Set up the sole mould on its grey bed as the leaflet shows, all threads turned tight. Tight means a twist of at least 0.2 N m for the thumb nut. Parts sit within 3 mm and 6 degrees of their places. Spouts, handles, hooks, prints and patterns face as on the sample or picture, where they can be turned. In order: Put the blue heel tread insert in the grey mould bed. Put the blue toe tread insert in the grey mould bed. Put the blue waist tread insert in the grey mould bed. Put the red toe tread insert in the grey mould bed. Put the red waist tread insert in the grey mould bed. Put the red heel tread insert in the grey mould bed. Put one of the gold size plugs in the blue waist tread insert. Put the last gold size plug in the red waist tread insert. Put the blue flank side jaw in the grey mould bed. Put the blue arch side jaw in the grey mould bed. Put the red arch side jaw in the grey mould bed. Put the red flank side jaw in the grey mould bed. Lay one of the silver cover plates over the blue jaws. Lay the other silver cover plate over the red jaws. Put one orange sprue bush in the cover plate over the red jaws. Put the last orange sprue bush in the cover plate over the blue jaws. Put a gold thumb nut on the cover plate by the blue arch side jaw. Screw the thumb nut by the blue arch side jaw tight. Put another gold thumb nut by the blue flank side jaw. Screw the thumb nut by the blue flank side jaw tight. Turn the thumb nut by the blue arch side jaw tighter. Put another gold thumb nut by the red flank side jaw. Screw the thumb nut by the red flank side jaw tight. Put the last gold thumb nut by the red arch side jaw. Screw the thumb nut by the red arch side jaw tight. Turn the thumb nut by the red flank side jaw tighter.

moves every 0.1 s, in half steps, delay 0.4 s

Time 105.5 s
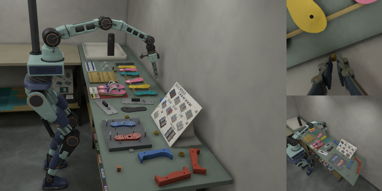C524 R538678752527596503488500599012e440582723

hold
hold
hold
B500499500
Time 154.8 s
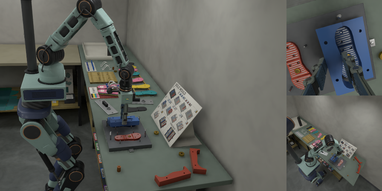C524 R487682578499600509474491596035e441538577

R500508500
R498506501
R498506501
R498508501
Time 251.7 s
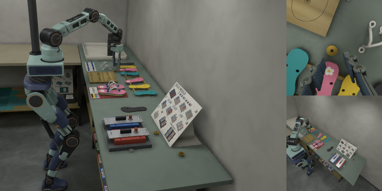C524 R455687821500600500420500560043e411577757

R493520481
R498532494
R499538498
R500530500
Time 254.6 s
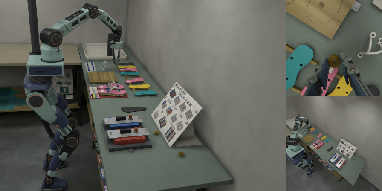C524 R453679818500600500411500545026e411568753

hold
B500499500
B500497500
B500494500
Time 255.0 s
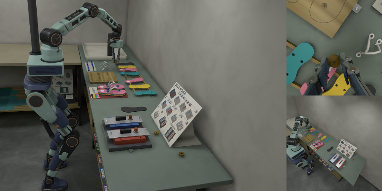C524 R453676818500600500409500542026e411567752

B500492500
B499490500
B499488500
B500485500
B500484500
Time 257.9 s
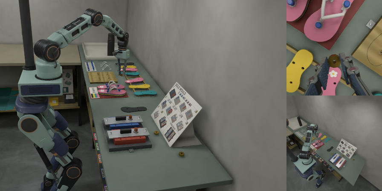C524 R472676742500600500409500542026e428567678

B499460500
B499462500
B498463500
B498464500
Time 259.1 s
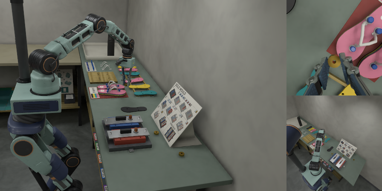C524 R483676694500600500409500542026e440567630

B499477500
B499479500
B499480500
B499483500
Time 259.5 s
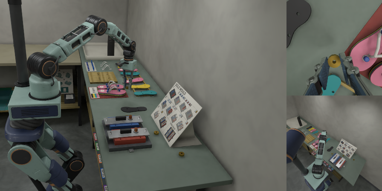C524 R486676682500600500409500542026e443567617

B500485500
B500487500
B500489500
B499491499
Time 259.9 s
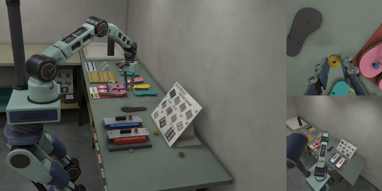C524 R488676673500600500409500542026e445567608

B500493500
B500496500
B500498500
hold
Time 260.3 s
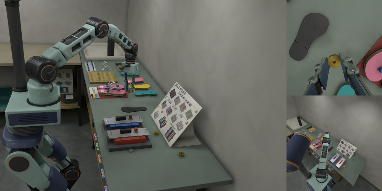C524 R489676668500600500409500542026e446567602

hold
hold
R503494484500488500500
R510488467500476500500
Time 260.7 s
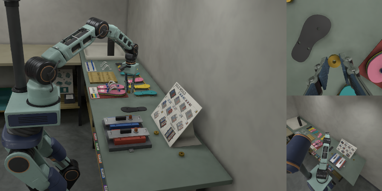C524 R489676666500600500409500542026e447567600

R513488453500466500500
R514496442499456503500
R518498430498448501500
R522496424498444501500
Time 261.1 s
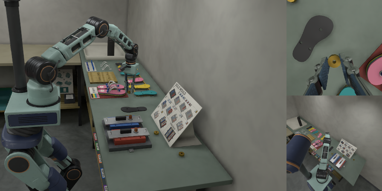C524 R490676664501600500407501536026e447566599

R521496421498440501500
R520496419499440503500
R521496421499440503500
R523496420500438500500
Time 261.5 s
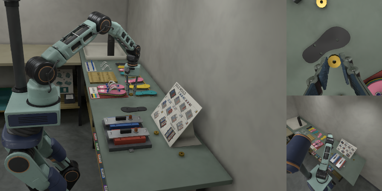C524 R493674650501600500400501503026e450559591

R521496421500440500500
R521496421498440501500
R519496421498442501500
R521496421498440501500
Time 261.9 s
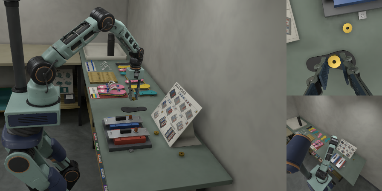C524 R498674633500600500409500458026e456552578

R521496422498442501500
R520498425498442501500
R517498435501450502500
R515500442501456502500
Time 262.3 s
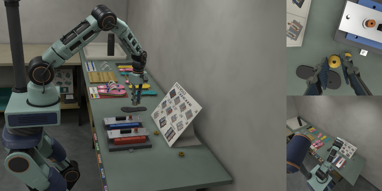C524 R502673615500600500437500422026e459548564

R512508456498466501500
R506518468498476501500
R503522484500486500500
R502520493
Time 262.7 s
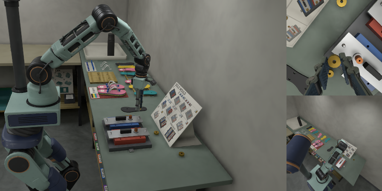C524 R507672600500600501473501404026e462546551

R502512499
hold
hold
hold
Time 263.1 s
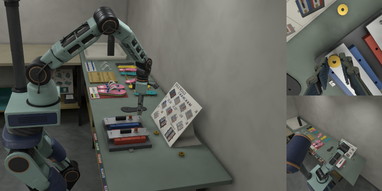C524 R508676594499600500488500401026e464548545

hold
R497500497
R496500495
R498500494
R499502496
R499506498
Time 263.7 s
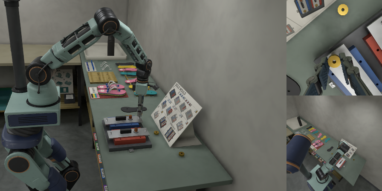C524 R508677594500600500488500401026e465548545

R499510498
R500512500
R500510500
R500510500
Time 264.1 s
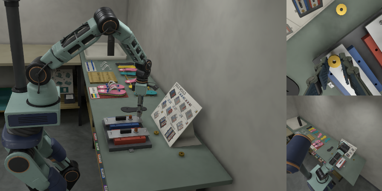C524 R508677593500600500488500401026e464548545

R500510500
R500512500
R498510501
R500500500
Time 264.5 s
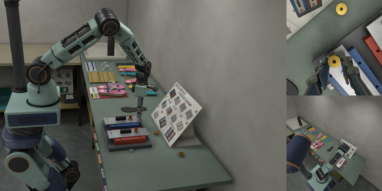C524 R508680593500600500488500401026e465549545

hold
hold
hold
hold
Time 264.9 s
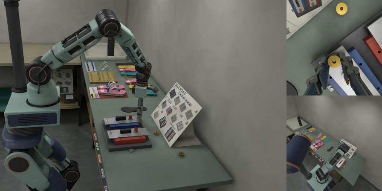C524 R508681593500600500488500401026e466550546

hold
R498500501499542498506
R498500501499586498500
R498500501500602500500
R500500500502602499500
R500500500502604499500
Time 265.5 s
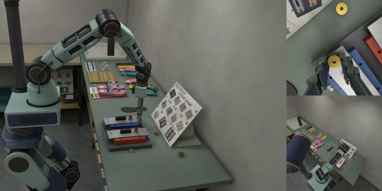C524 R508681593500600500488500401026e466550546

R500498500500604500500
R500498500500604500500
R500498500500602500500
R500498500500602500500
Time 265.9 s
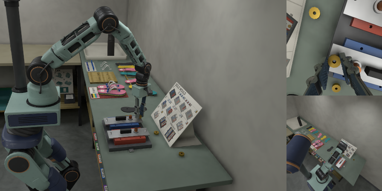C524 R508681593500600500427500432026e463548552

R500498500502602499500
R500498500502604499500
R500498500500598500500
R500498500500574500500
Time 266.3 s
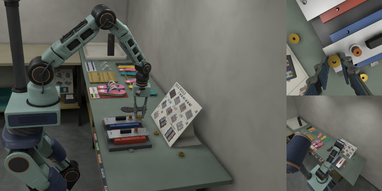C524 R508681593500600500400500503026e459546560

R500498500500548500500
R502498499500536500500
R502498499500534500500
R502498499500534500500
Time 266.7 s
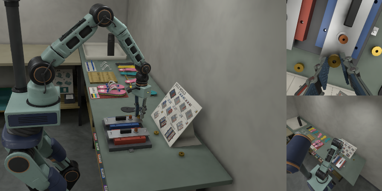C524 R507681593500600501430500571026e456545566

R502498499500538500500
R502498499499562498500
R501498497499588498500
R501498497502598499500
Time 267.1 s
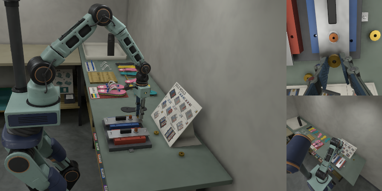C524 R507681593500600501456499590026e454546569

R501498497502600499500
R501498497499604498500
R501498497499604498500
R501496497499602498500
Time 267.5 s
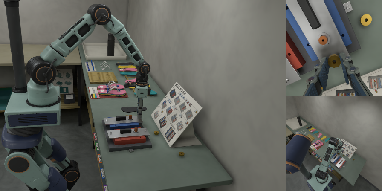C524 R507681593500600500502500600026e452546574

R501496497499604498500
R501496497499602498500
R501496497499586498510
R501496497499514498509
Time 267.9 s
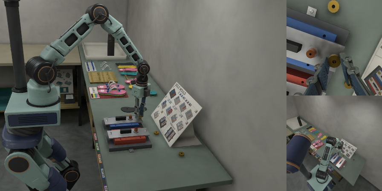C524 R507682593500600501571500571026e449548581

R501498497499440498500e506492487
R497502499498402501500
R498502501498394501500
R498500501498396501500
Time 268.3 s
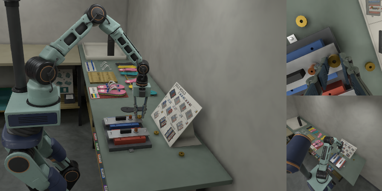C524 R508682593500600501600500505027e445550588

R500500500498396501500
R500500500501396502500
R500500500501396502500
R500502500500394500500
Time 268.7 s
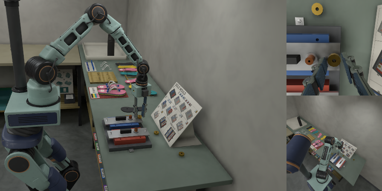C524 R508681593501600500580499560035e447548583

R498502501498396501500
R500500500498396501500
R500500500500396500500
R500500500500396500500
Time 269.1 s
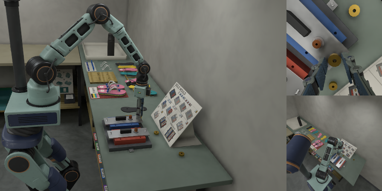C524 R508681593500600501514499599035e451546575

R500500500500396500500
R500500500498396501500
R500500500498396501500
R501500502500396500500
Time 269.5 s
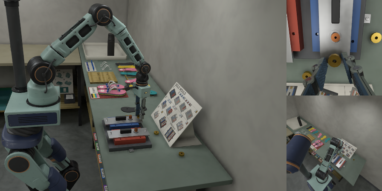C524 R508681593500600500440500580035e455545568

R500500500500398500500
R497502499498396501500
R498502501498398501500
R500500500500396500500
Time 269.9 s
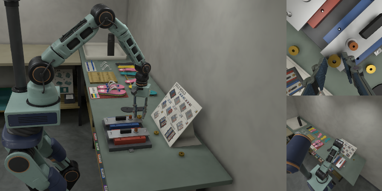C524 R508681593501600500401501513035e459546560

R500500500500398500500e513510470
R500502500500398500500
R501502502498396501500
R499500498498396501500
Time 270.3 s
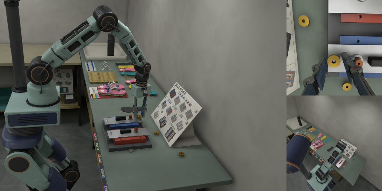C524 R507681593501600500420500439035e463547553

R500500500500410500488
R500500500500482500500
R500500500500560500500
R500500500502598499500
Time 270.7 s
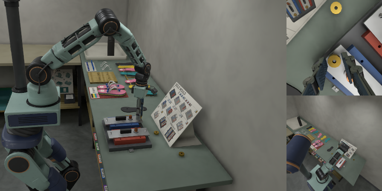C524 R508681593501600500486500401035e466550546

R500498500502604499500
R500498500500606500500
R500498500500604500496
R500498500500604500500
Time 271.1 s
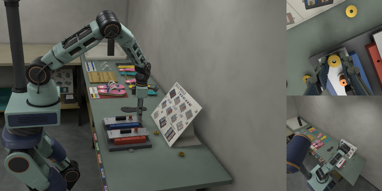C524 R508681593500600500501500400026e467551545

R499498498500602500500
R499498498500604500500
R499498498500604500500
R499498498500604500500
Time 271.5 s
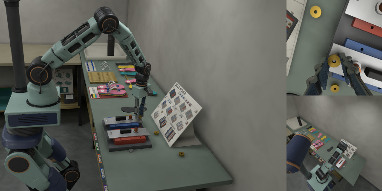C524 R508681593500600501429501430026e463548552

R499498498500598500500
R499498498500576500500
R499498498500548500500
R499498498500536500500
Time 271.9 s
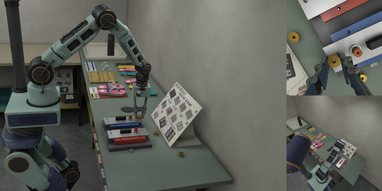C524 R508682593500600501400500500026e460546559

R499498498500534500500
R499498498500534500500
R499498498500538500500
R499498498500562500500
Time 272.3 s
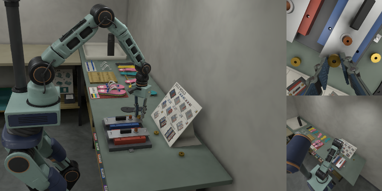C524 R508682593500600501416500554026e457546564

R499498498500588500500
R499498498500602500500
R499498498500602500500
R499498498500602500500
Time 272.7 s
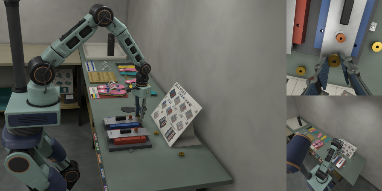C524 R508682593500600501434500575026e456546567

R499496498500602500500
R499496498500604500500e478506540
R499496498501606497500
R499496498499602498500
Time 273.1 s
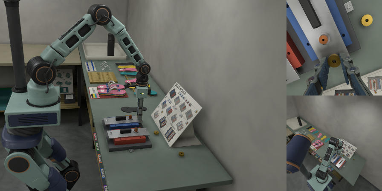C524 R508682593500600501500499600026e453546574

R499496498500602500500
R499496498500606500500
R499496498499598498500
R500496500499560498500
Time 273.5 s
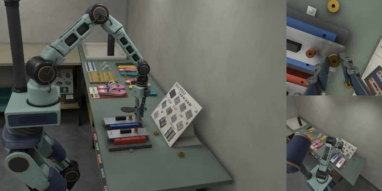C524 R508682593500600501571499571026e449548581

hold
hold
hold
hold
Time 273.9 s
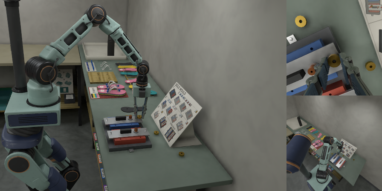C524 R508682593500600501600500502026e445551589

hold
R501494497
R501492497
hold
hold
R500500500500500500500
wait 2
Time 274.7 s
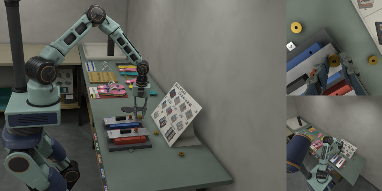C524 R508682593500600501600500494026e444551589

hold
R499496498500454500510
R501494497500408500509
R501494497500390500500
R500500500498390501500
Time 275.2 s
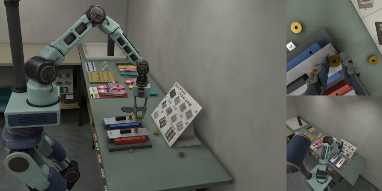C524 R508682593500600501600500494026e445551589

R499502503498392501500
R499500503500390500500
R500498500500388500500
R500500500498390501500
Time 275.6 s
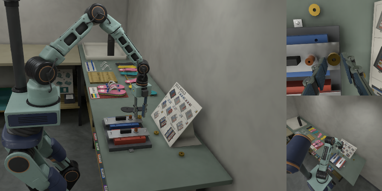C524 R508681593500600501584499555035e447548584

R500502500498392501500
R500500500500390500500
R499500498501390502500
R500500500498392501500
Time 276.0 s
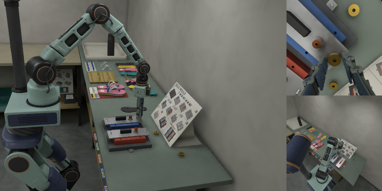C524 R508681593501600500515499599035e451546576

R501500502498392501500
R498500501500390500500
R499502498500392500500
R500502500498390501500
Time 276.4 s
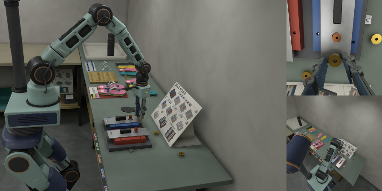C524 R508681593500600501438500578035e455545568

R501500502498392501500
R500500500500390500500
R499500498500392500500e514508468
R498500501500404500488
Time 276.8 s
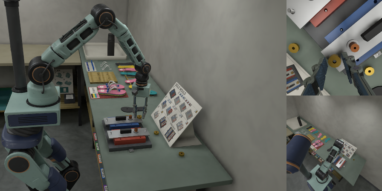C524 R508681593501600500400501507035e459546560

R498500501500480500500
R500500500500560500500
R500500500501598502500
R500500500501604502500
